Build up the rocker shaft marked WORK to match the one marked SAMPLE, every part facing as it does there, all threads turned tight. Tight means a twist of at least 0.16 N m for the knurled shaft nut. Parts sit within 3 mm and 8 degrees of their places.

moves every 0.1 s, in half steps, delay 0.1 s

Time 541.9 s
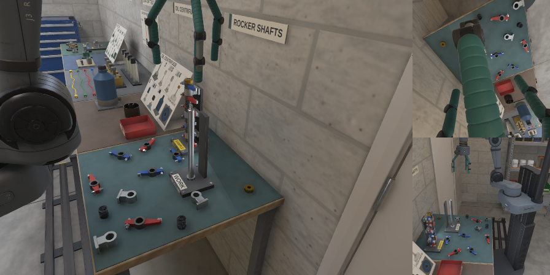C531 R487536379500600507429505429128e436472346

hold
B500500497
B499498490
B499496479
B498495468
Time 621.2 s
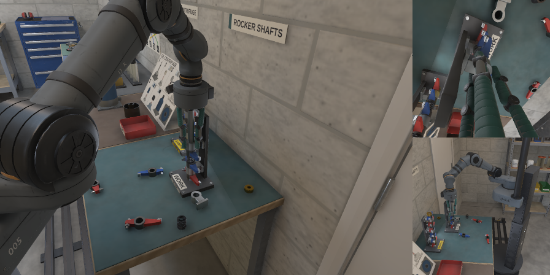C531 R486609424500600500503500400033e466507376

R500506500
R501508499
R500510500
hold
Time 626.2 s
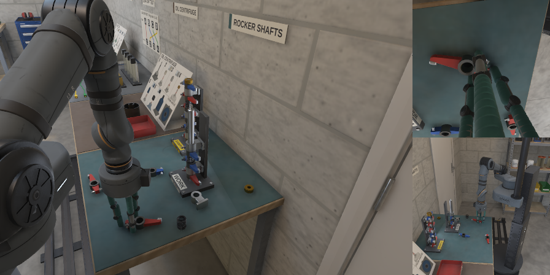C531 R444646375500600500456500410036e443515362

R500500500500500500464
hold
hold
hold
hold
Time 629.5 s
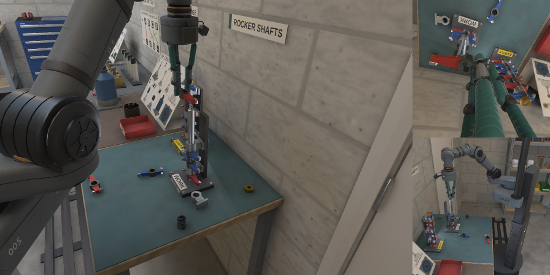C531 R478567432500600500400500505024e458494377

R526518492
R518518495
R507520498
R501522499
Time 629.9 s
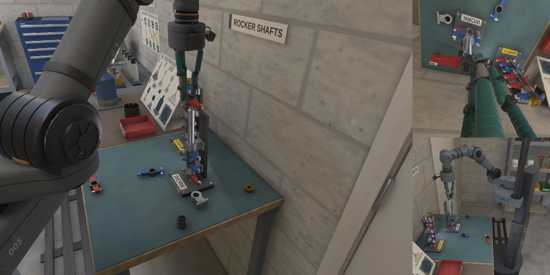C531 R483571431500600500400500507024e461496376

R499522499
R499522499
R501526499
R500532500e506520500
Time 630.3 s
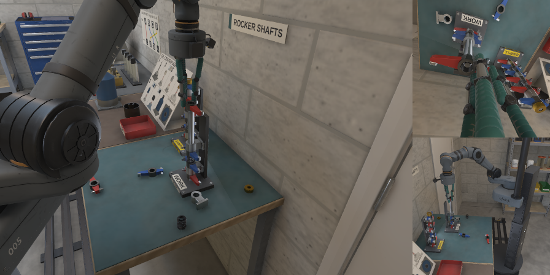C531 R483576431500600500400500507024e461497376

R501546499e507526498
R501562499e506526503
R501578499
R500588500
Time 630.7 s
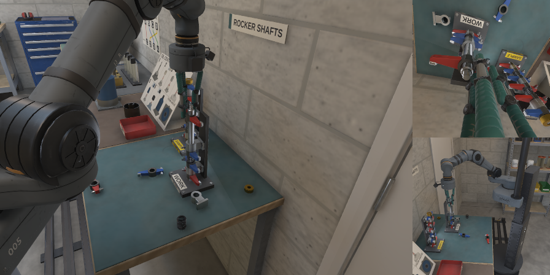C531 R482586431500600500400500507024e463502377

R501576499
R501554499
R501532499
R501518499
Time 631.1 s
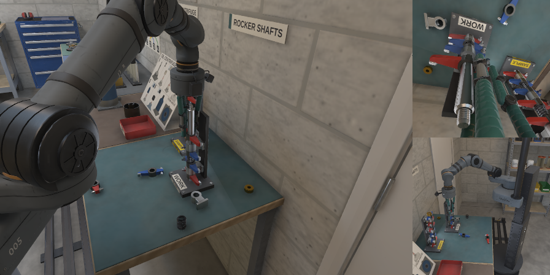C531 R482602431500600500400500507024e464509379

hold
hold
R500500500
hold
R501502499500500500510
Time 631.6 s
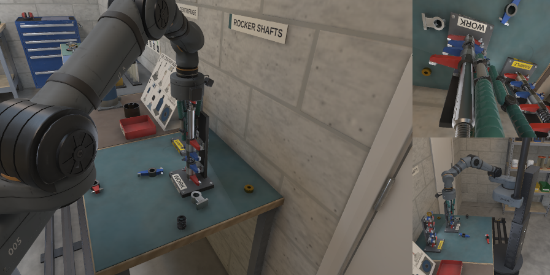C531 R482605431500600500400500507024e464510379

R501502499500500500506
hold
hold
R499494501
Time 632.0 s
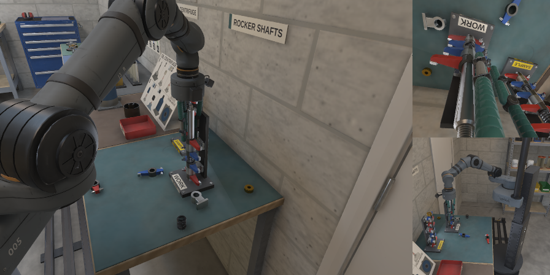C531 R483605430500600500400500507030e464511379

R499474501
R492454503
R460446512
R426454519501498499500
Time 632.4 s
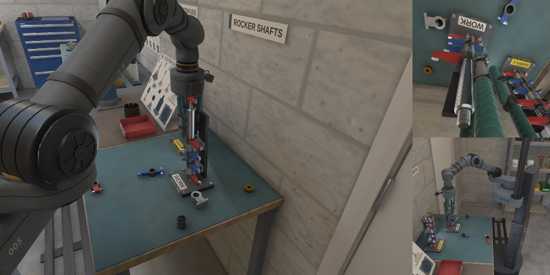C531 R482600431500600500400500507030e463508378

R414488509505492494500
R425526481512486489500
R458550448516480488500
R483558426518474486500
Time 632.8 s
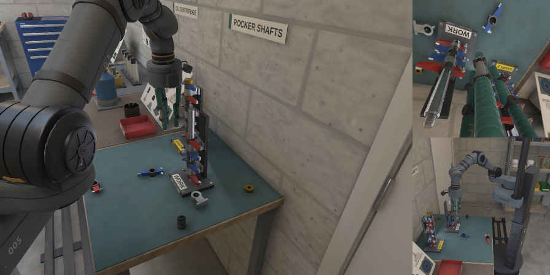C531 R466597432505600505400505501030e453502374

R503562411514468488500
R516564401507462490500
R529564397496462496500
R534562396486464504500
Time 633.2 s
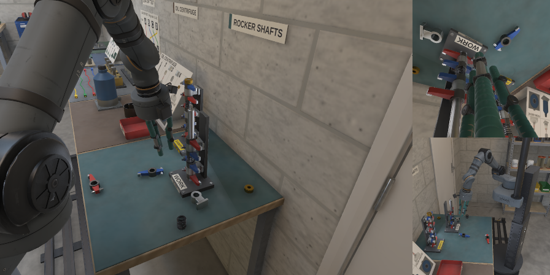C531 R465610413512598516404515479030e450500357

R541560397478466510500
R544558397475470513500
R546554404481478512500
R544550413489488506500
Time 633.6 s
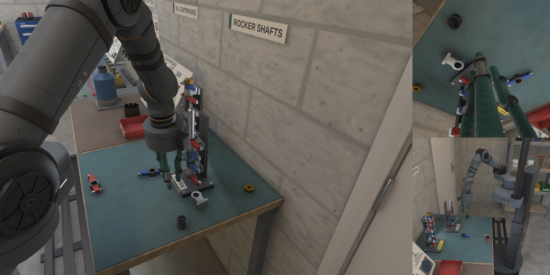C531 R474624391504600505412506453030e459503353

R533540433
R523528454497498500500
R513512480
R504504496
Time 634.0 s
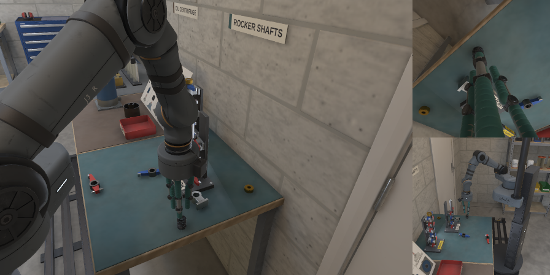C531 R481633376500600500414500448030e467507350

hold
hold
R499508501500500500510
R497518503
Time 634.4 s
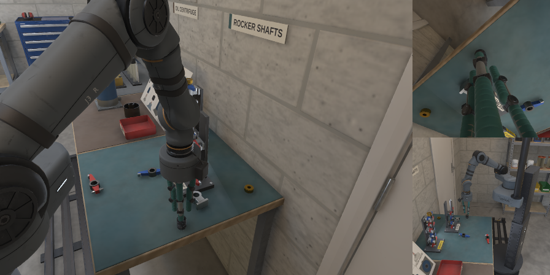C531 R481633375500600500414500448030e468508350

R500524503
R500526503e499522504
R500530500
R500532497
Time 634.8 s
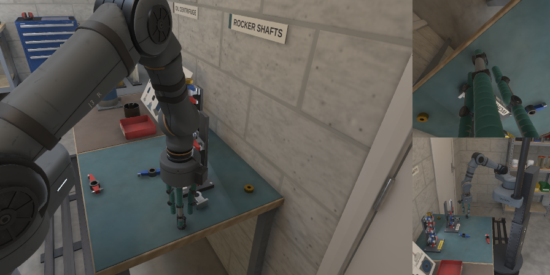C531 R481638376500600500415500448040e468512351

R500526500
R500518500
R500508500
hold
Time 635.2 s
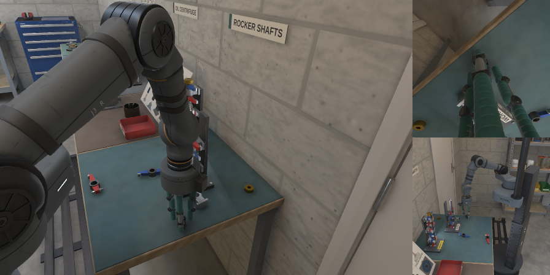C531 R481644375500600500414500448040e469517353

hold
R501500501500500500480
hold
R500500500
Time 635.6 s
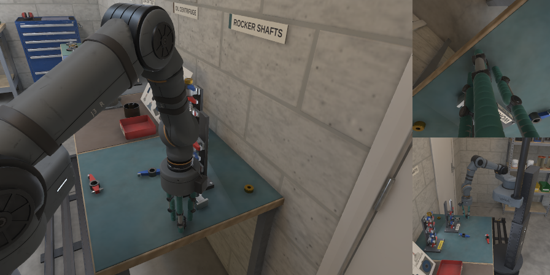C531 R481644375500600500414500448038e469517353

hold
hold
hold
R500486500501500499494
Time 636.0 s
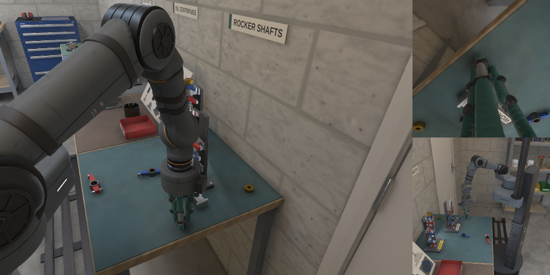C531 R481644375500600500414500448025e469517353

R500462500
R500432506503492497500
R501404517508482494500
R501386525512472489500
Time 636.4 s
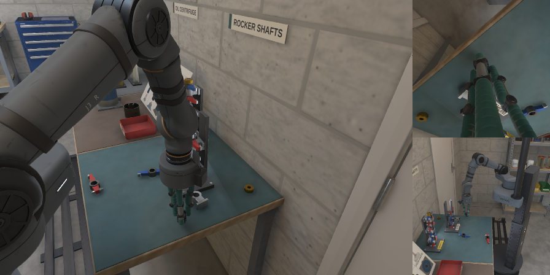C531 R482636376502600502416502446025e467510350

R502382534513466485500
R501384541511462485500
R501384550509460487500
R501384555505458488500
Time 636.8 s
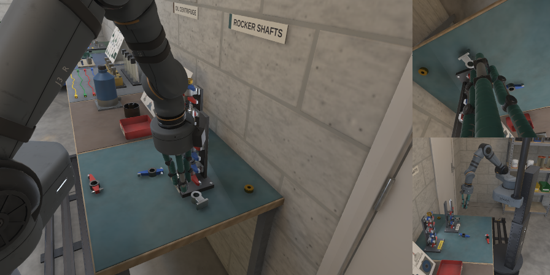C531 R482610383510599513432516429025e459493339

R500388557498458490500
R500390562491456495500
R502398569487458499500
R506406580483460504500
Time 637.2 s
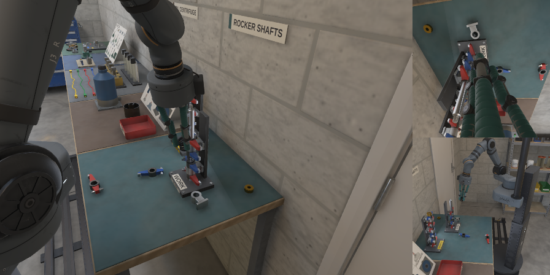C531 R482585395512598516459520411025e455483336

R509414589481462507500
R509428592482466508500
R510448587486472506500
R509464570489480503500
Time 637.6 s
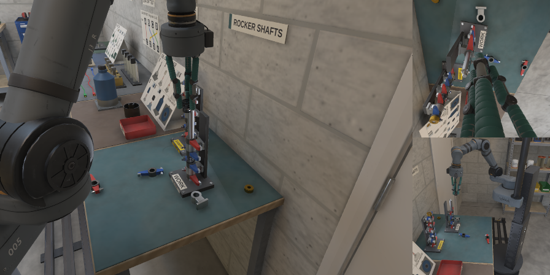C531 R484566413503600506485506401025e459486354

R507478549493488502500
R504490528
R502498510500498500500
hold
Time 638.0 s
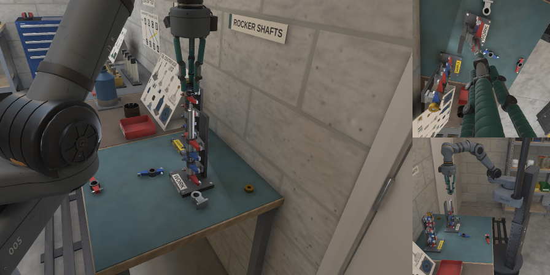C531 R485561424501600500495500400025e461491370

hold
hold
R501516501
R501530501
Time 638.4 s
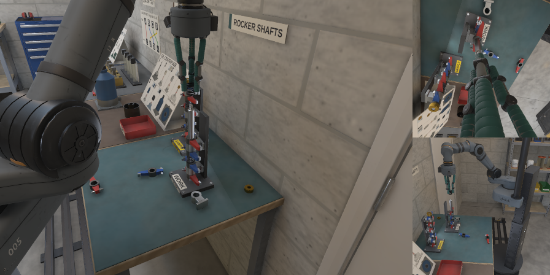C531 R485561424501600500495500400025e461491370

R503536500
R500536500
R500532500
R500526500
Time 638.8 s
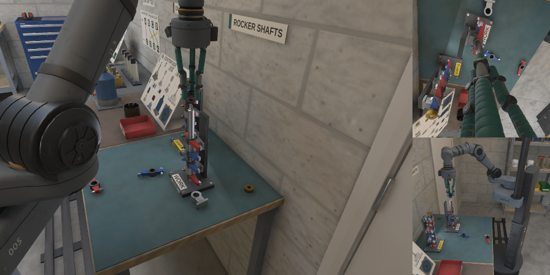C531 R486568424501600500495500400025e462493370

R500524500
R500524500
R500524500
R501528499
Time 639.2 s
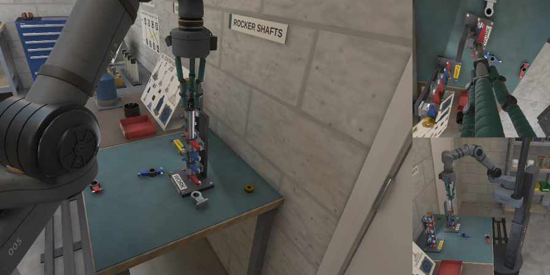C531 R486574424500600500495500400025e463494370

R500540500
R500552500
R500564500e507530504
R501572499
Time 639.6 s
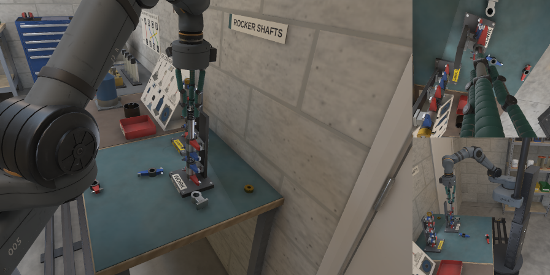C531 R486582424500600500495500400025e463497371

R501562499
R500546500
R500528500
R500516500
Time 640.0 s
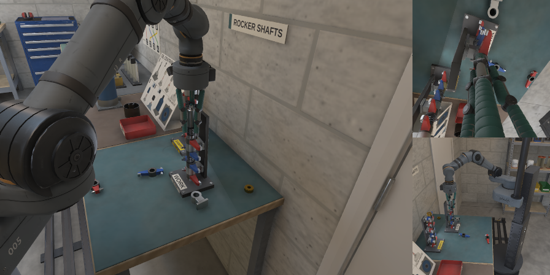C531 R486596424500600500495500400025e465503372

hold
hold
R500504500499500501515
hold
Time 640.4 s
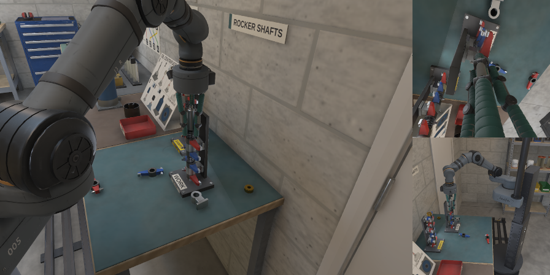C531 R486597424501600500495501400025e465504372

hold
R500498500
hold
hold
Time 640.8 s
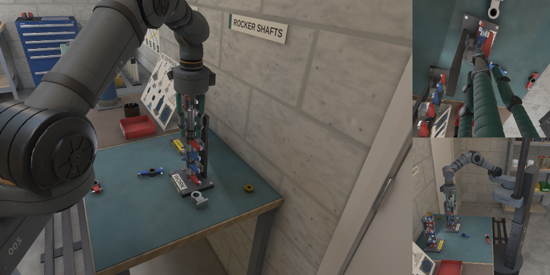C531 R486598424500600500495500400041e465504373

R499496499
R488482492
R472462486
R448444477502504507500
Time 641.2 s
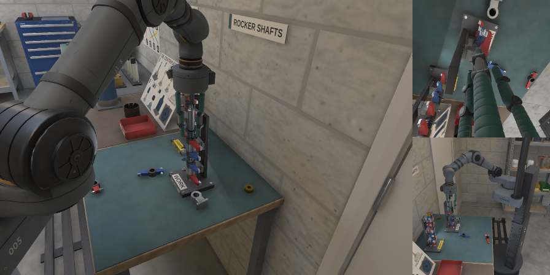C531 R485596424500600500495500400041e464503372

R422442470502506513500
R404478470502510521500
R391522474504514528500
R390552479503516530500
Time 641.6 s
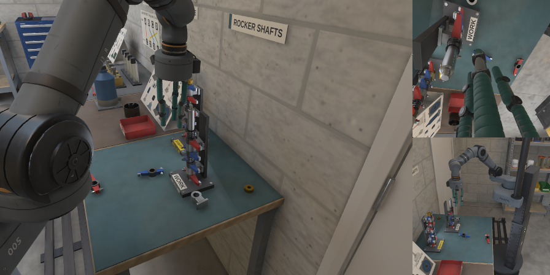C531 R469587418492600502491502400041e459494363

R396564481501518528500
R399574484500520521500
R403578485498520511500
R404582486494518500500e450532514
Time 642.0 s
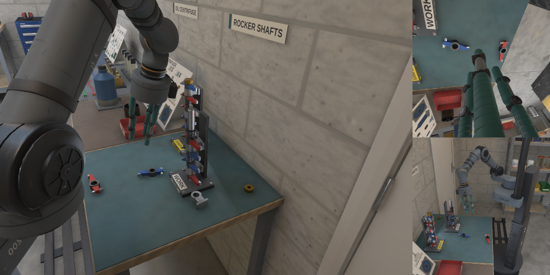C531 R446600414474596506477500403041e455497361

R407582486492518490500
R409582485492518482500
R413582486492518476500
R420576487492516476500
